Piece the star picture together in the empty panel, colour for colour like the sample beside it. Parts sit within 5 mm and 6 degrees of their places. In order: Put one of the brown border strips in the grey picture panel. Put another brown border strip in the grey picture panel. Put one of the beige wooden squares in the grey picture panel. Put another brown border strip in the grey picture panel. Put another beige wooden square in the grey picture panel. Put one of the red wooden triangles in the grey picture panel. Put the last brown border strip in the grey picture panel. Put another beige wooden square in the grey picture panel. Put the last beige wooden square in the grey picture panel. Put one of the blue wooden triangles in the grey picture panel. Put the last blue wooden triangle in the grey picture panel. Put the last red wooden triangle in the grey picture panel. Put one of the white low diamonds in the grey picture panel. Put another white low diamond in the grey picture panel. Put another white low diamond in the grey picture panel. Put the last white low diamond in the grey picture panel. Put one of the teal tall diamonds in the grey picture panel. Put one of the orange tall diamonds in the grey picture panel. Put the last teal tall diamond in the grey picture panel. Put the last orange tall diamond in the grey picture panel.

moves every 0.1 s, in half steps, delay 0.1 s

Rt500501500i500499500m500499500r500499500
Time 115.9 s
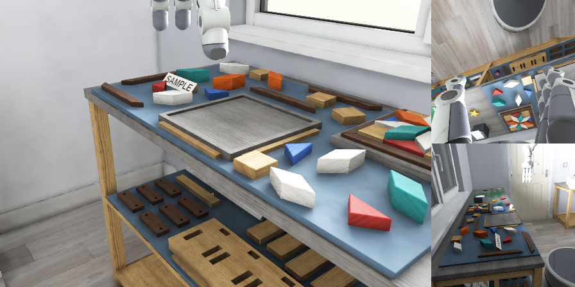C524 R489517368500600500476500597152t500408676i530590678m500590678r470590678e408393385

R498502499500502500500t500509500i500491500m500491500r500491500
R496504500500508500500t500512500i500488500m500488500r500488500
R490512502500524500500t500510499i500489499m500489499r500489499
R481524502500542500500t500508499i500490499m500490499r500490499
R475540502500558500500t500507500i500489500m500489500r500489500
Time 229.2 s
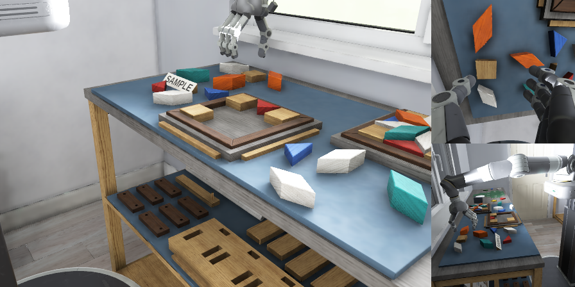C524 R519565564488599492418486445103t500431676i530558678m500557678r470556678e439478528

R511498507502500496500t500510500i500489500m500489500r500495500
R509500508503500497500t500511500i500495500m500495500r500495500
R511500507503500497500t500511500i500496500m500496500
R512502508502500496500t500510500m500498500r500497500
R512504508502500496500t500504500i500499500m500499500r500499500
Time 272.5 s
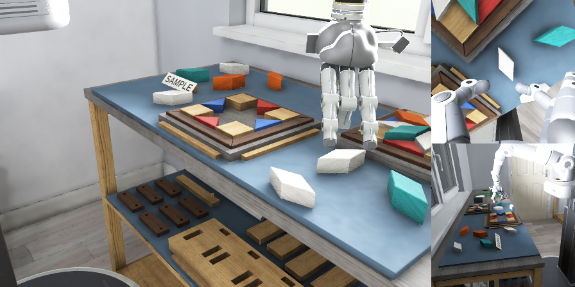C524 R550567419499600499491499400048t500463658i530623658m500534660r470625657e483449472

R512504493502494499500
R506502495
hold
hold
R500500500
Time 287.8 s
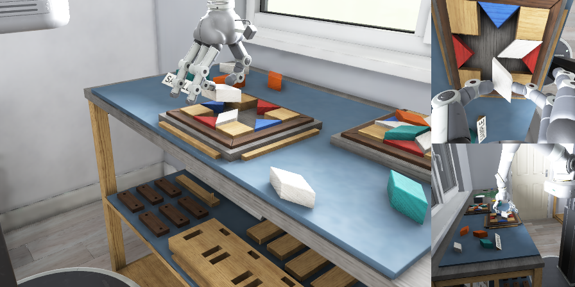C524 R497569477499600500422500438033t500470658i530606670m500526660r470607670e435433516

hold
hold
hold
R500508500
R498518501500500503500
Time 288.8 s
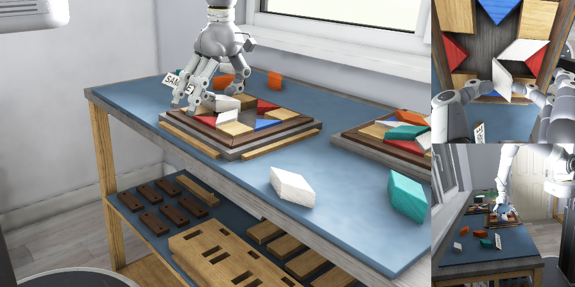C524 R497576478499600500422499437033t500470658i530606670m500526660r470607670e438438517

R496520501
R496512501500502500500
R494508502
R494506502500502500500
R496504501
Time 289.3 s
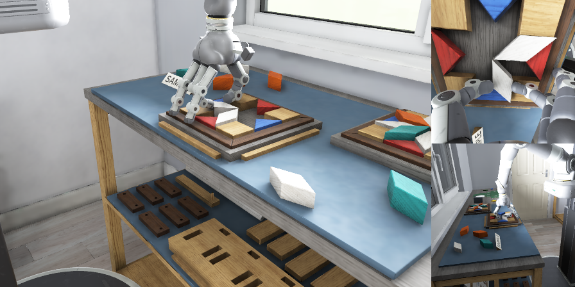C524 R496580478499600499421499438033t500470658i530606670m500526660r470607670e439441519

R496504501500502500500
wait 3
Rt500502500m500498500
Rt500500501m500499500
Rt500498500m500502500
Rt500497500m500503500
Rt500495500m500505500
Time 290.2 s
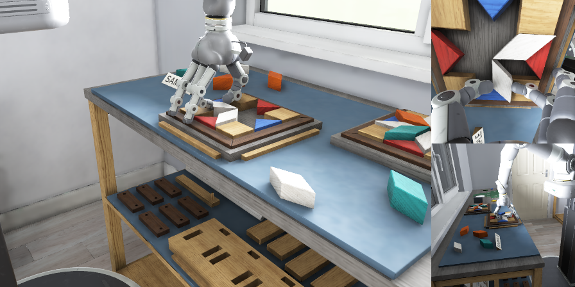C524 R496580478499600500421499439033t500469658i530606670m500526660r470607670e439441519

Rt500493501i500505497m500507500r500505497
Rt500496500i500511493r500511492
Ri500514490r500513491
Ri500511492r500511492
Ri500508494m500501500r500508494
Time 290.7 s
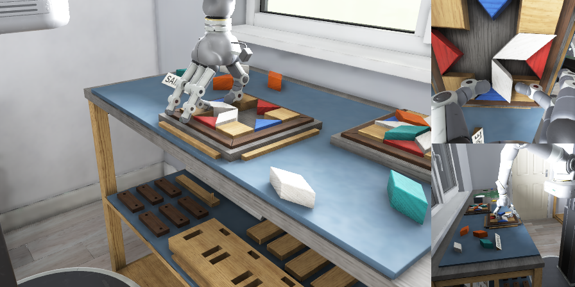C524 R496580478499600499421499439047t500463658i530616664m500534660r470616664e439442519

Ri500505496
hold
Rr500501499
R500494500i500501499
R500486500
R501476510
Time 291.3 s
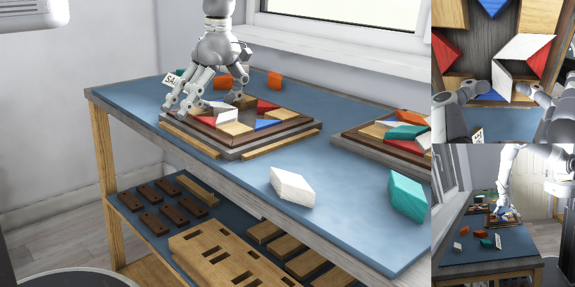C524 R496580478499600499421499439048t500463658i530624657m500534660r470624657e439441519

R503468526
R507466552500498500500
R511470582500496500500
R515476605500496500500
R516480615500496500500
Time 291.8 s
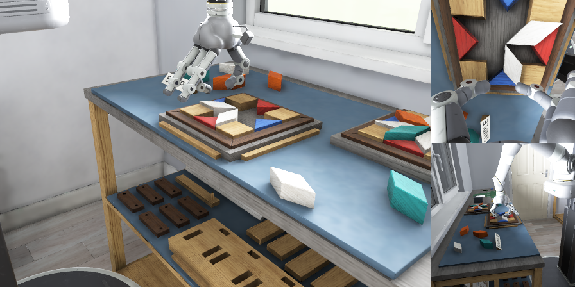C524 R497572489499600500422499438048t500463658i530625657m500534660r470624657e431437520

R517482616500494500500
R517482616500494500500
R517486619502494499500
R517488619502494499500
R515492618502496499500
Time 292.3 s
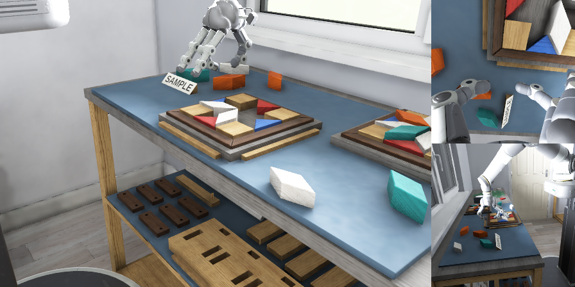C524 R502567525499600499425499434048t500463658i530625657m500534660r470624657e420444528

R515494618502496499500e493538516
R515496618503494500500e502544514
R517498616503494500500
R518502615502494499500
R517504616503494497500
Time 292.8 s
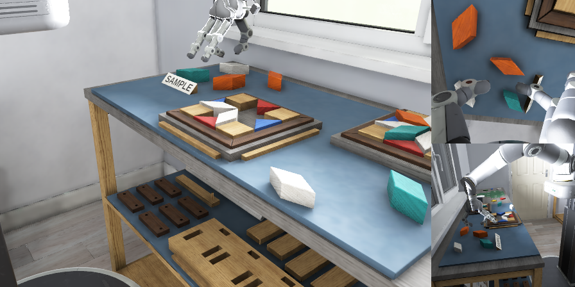C524 R506565557499600499428498430048t500463658i530625657m500534660r470624657e422457531

R514506613
R515506605503496500500
R515508589503494500500
R512508571
R507506549
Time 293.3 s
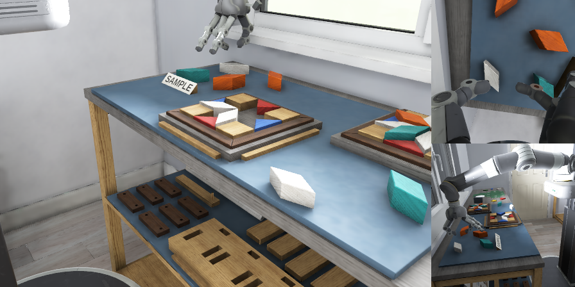C524 R510567583499600498431499428048t500463658i530625657m500534660r470624657e431470531

R505504525
R504502507
R503500503
hold
hold
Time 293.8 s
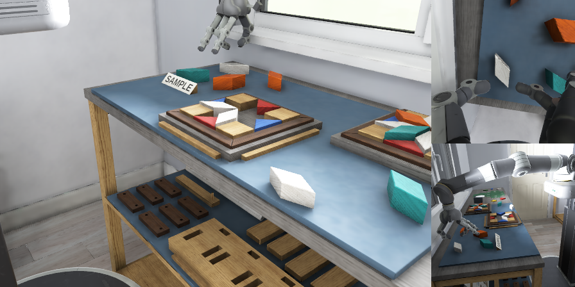C524 R511568590500600500431500427048t500463658i530625657m500534660r470624657e437476529

hold
hold
R500506500
R500514500500498500500
R502528499
R502542499
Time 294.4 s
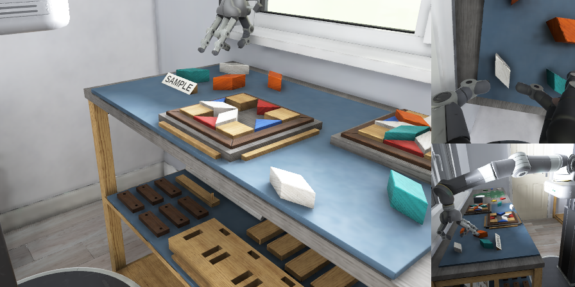C524 R511569590500600500432500427048t500463658i530625657m500534660r470624657e437477529

R502548499
R502544499
R500534500
R500526500
R500516500
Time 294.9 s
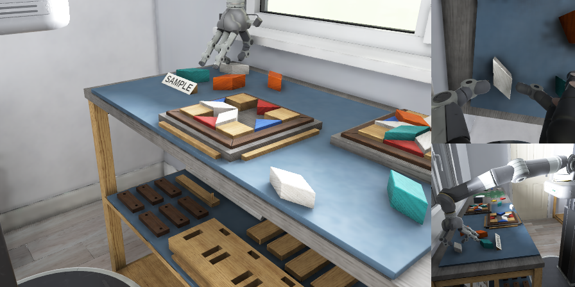C524 R511581590500600500432500427048t500463658i530625657m500534660r470624657e439484528

R500508500
hold
hold
hold
Rt500504500m500495500
hold
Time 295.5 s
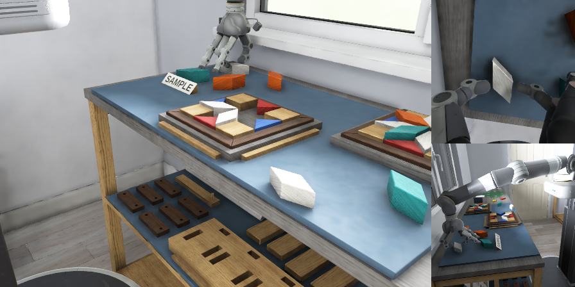C524 R511583590500600500432500427046t500464658i530625657m500533660r470624657e440486528

Rt500504500m500495500
Rt500505499m500495500
Rt500506500m500495501
Rm500495500
Rt500499500m500499500
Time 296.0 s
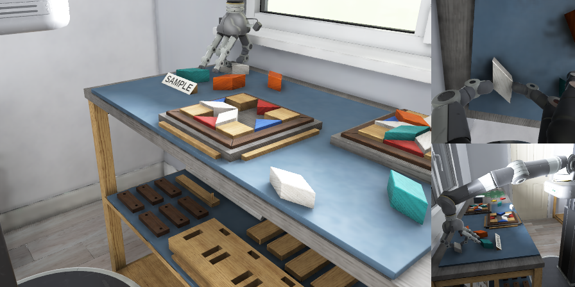C524 R511583590500600500432500427034t500470658i530625657m500527660r470624657e440486528

Rt500500499i500498502m500497498r500498501
Rt500501498i500493506m500496498r500493506
Rt500503499i500493506m500496499r500493506
R500494500i500492506r500492506
R500482500i500492506r500492506
R500460494500496500500i500492506m500496499r500492506
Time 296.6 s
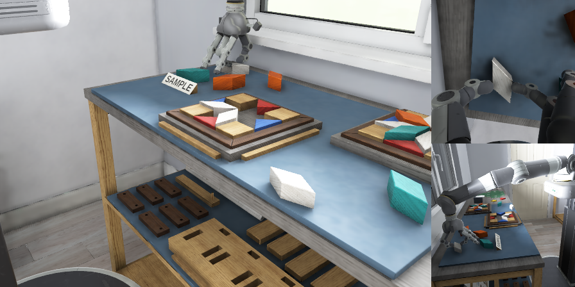C524 R511583590500600500432500427033t500470658i530617663m500526660r470617663e439485528

R500436484500490500500t500503499i500492505r500492505
R502430462500476500500
R504444434500456500500e462420508
R508460410499440498500i500498501m500495498r500499501
R508474394499430498500
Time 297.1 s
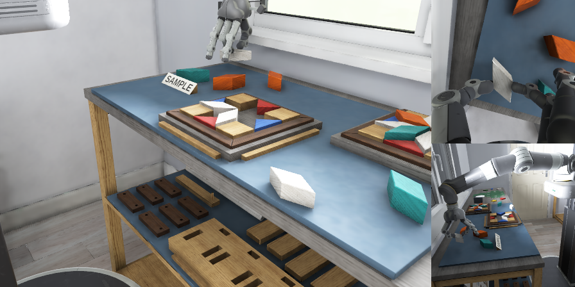C524 R511568582500600501448501415032t500470658i530607670m500526660r470606670e432469530

R507484387498424501500
R509490383498422501500
R509490380497420500500
R506492380497420500500
R509494380497420500500
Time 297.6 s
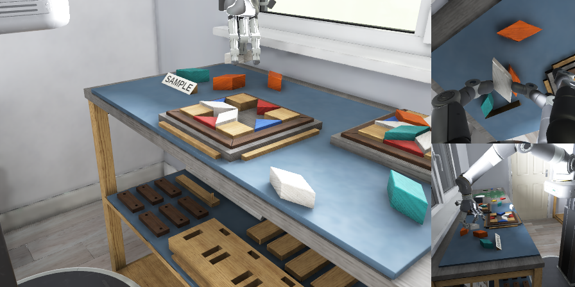C524 R514564551500600501517501401032t500470658i530606670m500526660r470606671e432445524

R509496380497420500500
R509498380498420501500
R507500381498420501500
R509502380498420501500
R509504380497420500500
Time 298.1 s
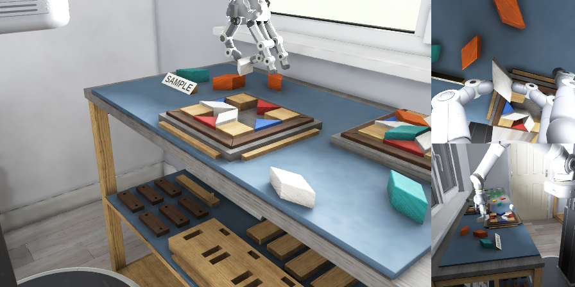C524 R516563518500600501581500441032t500470658i530606670m500526660r470606671e444427506

R509506380499420498500
R507508381500420500500
R507510381498422501500
R509512386498424501500e541488421
R506514398498430501500
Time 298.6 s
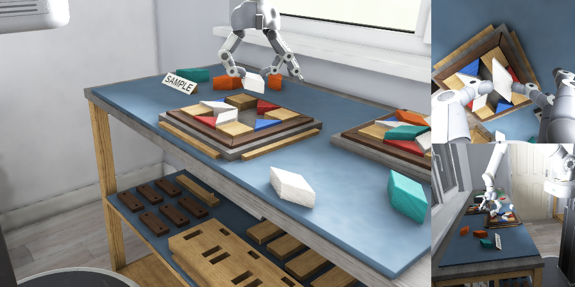C524 R518566482500600500598500521032t500470658i530606670m500526660r470606671e459418479

R506512420500446500500
R505508441500462500500
R503504466500478500500
R501504486497490500500
R499504496
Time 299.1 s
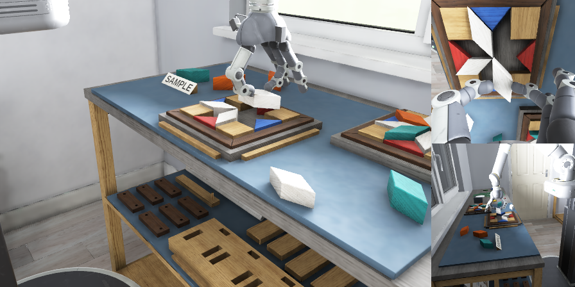C524 R520568466500600501582500557032t500470658i530606670m500526660r470606671e464417467

R500504500
hold
hold
R500500500
hold
hold
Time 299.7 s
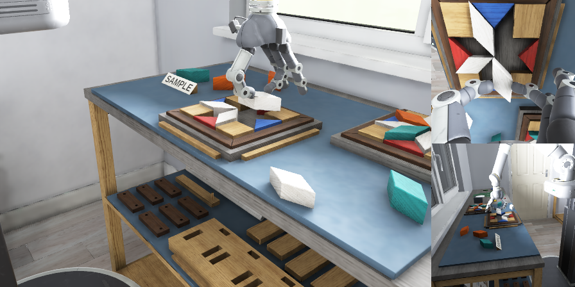C524 R520569465500600499582500558032t500470658i530606670m500526660r470606671e464418468

R500508500504500499500
R499516498506500498500
R499520498
R500522500
R498526501
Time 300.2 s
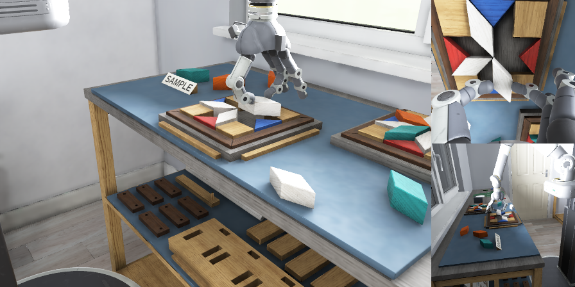C524 R520573465501600502582498557032t500470658i530606670m500526660r470606671e467420465

R500526500
R502522499500498500500
R503518497500496500500
R505512496
R505508496500496497500
